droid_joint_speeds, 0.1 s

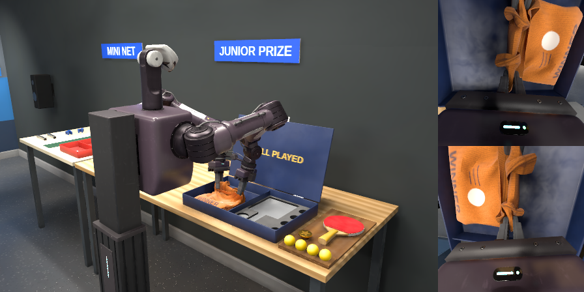R joints 104 15 -125 85 -53 29 66, 486 -37 857, -19 18 -97, 98 13 -17, 8. L joints 104 24 -125 88 -56 27 69, 486 97 857, -19 -17 -97, -98 -4 20, 9. Torso joints 707. Base. Camera -671 -1018 1500, 69 67 -27, 69 -72 -1

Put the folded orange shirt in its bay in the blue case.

[-0.06, -0.09, -0.05, -0.23, 0.02, 0.04, -0.10, 0.95, -0.06, -0.14, -0.04, -0.26, 0.00, 0.08, -0.11, 0.95, 0.000, 0.000, 0.000, 0.00]
